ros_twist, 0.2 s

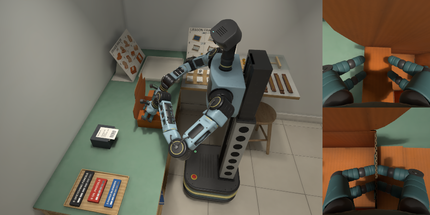R 475 -117 22, 50 2 -87, 3 -100 0, 0, tips 19 -6 106, 19 6 105, -19 6 106, -19 -6 106. L 487 94 97, 56 -16 -81, 3 -98 21, 42, tips 19 29 114, 19 -29 113, -19 -29 113, -19 32 115. Base. Camera 212 992 1027, 14 -72 -68, -99 -16 -3

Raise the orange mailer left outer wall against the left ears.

right_twist: {linear: {x: -0.002, y: -0.001, z: 0.014}, angular: {x: 0.00, y: 0.00, z: 0.00}}
right_gripper: {position: 0.000}
right_thumb: {thumb_x: 0.000, thumb_y: 0.000, thumb_z: 0.000}
right_index: {index_x: 0.000, index_y: 0.000, index_z: 0.000}
right_middle: {middle_x: 0.000, middle_y: 0.000, middle_z: 0.000}
right_ring: {ring_x: 0.000, ring_y: 0.000, ring_z: 0.000}
left_twist: {linear: {x: 0.000, y: 0.012, z: -0.004}, angular: {x: -0.19, y: -0.09, z: -0.01}}
left_gripper: {position: 0.055}
left_thumb: {thumb_x: 0.000, thumb_y: 0.022, thumb_z: 0.018}
left_index: {index_x: 0.000, index_y: -0.024, index_z: 0.018}
left_middle: {middle_x: 0.000, middle_y: -0.027, middle_z: 0.018}
left_ring: {ring_x: 0.000, ring_y: 0.040, ring_z: 0.014}
cmd_vel: {linear: {x: 0.000, y: 0.000}, angular: {z: 0.00}}
